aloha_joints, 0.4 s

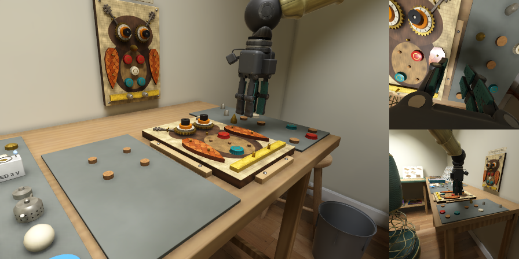R joints 149 49 29 119 -62 -67 47, 623 -315 862, 0 1 -100, -5 -100 -1, 39. Torso joints 426. Camera 288 202 1008, 69 -64 -34, -67 -74 3
[2.609, 0.862, 0.506, 2.071, -1.080, -1.175, 0.817, 0.35, 0.426]

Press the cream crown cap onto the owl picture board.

[2.594, 0.929, 0.461, 1.910, -1.101, -1.242, 0.643, 0.35, 0.425]
